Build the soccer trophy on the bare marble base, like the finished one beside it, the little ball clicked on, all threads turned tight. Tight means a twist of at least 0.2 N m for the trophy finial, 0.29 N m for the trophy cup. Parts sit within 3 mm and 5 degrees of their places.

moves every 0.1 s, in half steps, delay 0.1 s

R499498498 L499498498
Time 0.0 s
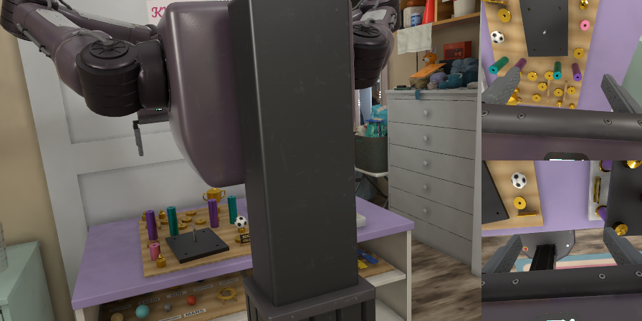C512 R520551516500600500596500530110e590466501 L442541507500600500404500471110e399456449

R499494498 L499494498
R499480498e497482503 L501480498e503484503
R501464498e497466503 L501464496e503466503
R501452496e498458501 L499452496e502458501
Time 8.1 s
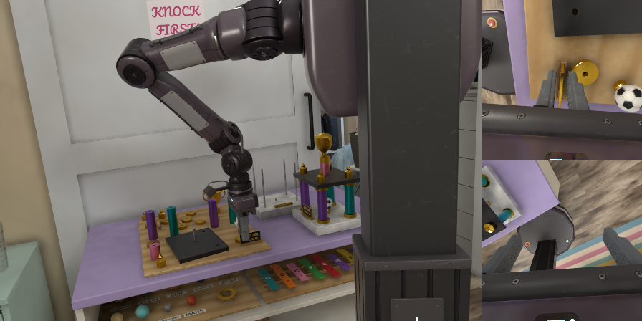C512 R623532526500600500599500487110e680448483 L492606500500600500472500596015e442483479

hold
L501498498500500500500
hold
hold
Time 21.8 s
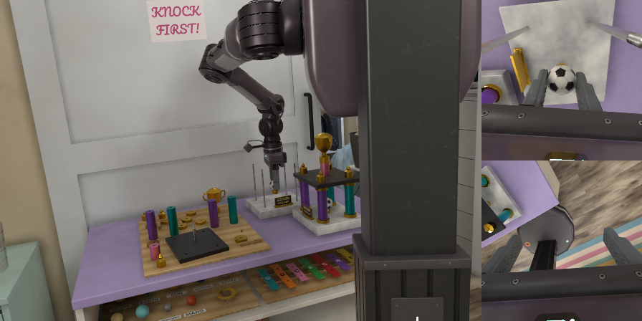C512 R623532526500600500599500487110e681448482 L521595575500600500488500599036e485486523

L499498498
hold
L499500496
L501508496
L501514496
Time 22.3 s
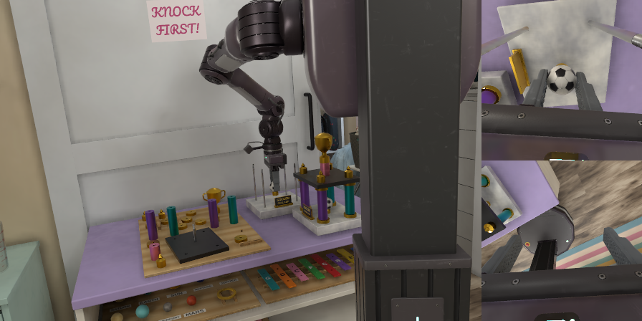C512 R623532526500600500599500487110e681448482 L521596575500600500488500599036e485486523

L501514498
L499510498
L499508498
L499506498
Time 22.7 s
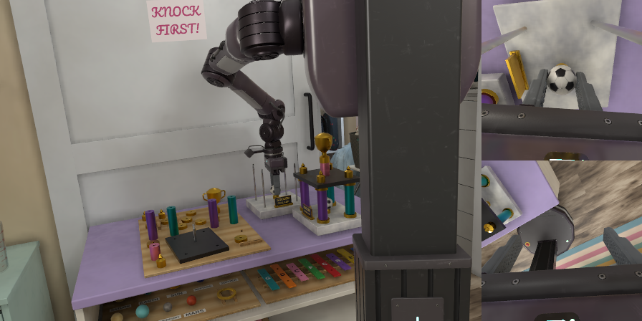C512 R623532526500600500599500487110e681448482 L521599575500600500488500599036e486488524

L499504496
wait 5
L499498496
hold
hold
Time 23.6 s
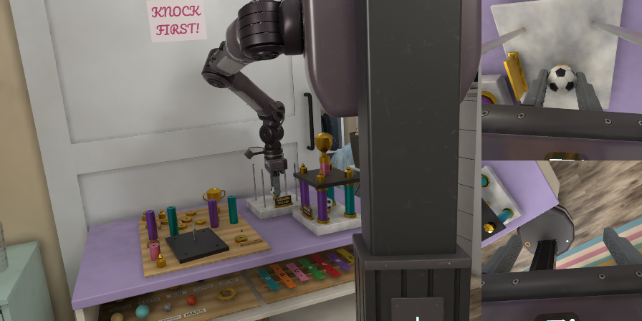C512 R623532526500600500599500487110e681448482 L521600575500600500488500599036e486488523

L499504496
L499508496
L499512496
L498512494
R499500498 L498514494
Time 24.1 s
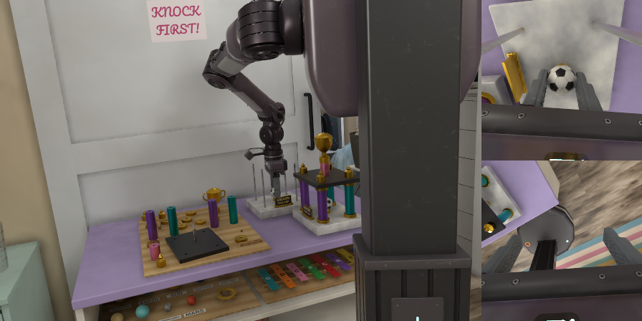C512 R623532525500600500599500487110e681448482 L521600575500600500488500599036e487489524

L498514494500500500500
hold
hold
L498504494
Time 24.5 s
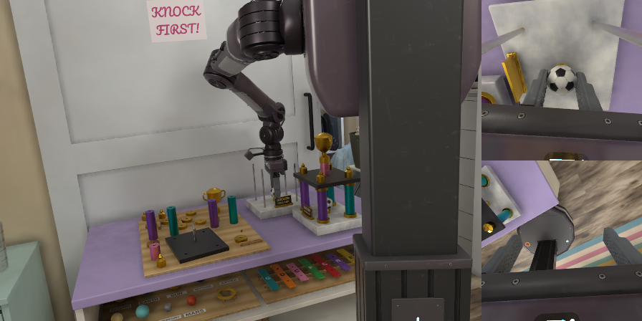C512 R623532525500600500599500487110e681448483 L521600575500600500488500599036e487489524

L498496494
L498494494
hold
hold
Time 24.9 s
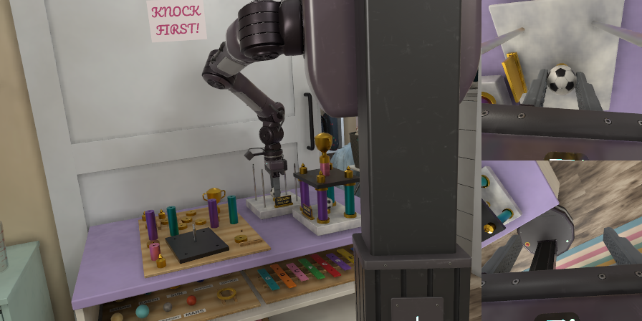C512 R623532526500600500599500487110e681448482 L521600575500600500488500599036e486489523

hold
L498494494500500500512
hold
hold
hold
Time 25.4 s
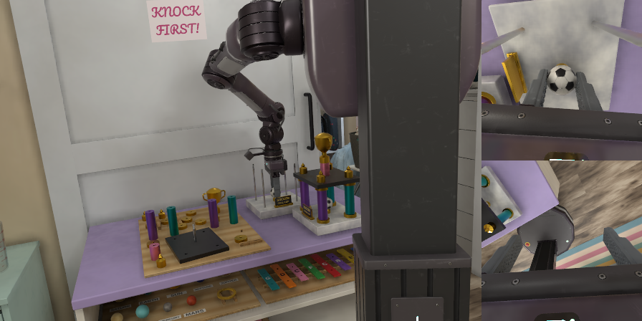C512 R623532526500600500599500487110e681448482 L521600575500600500488500599041e486489523

hold
hold
L500494500
L500470500
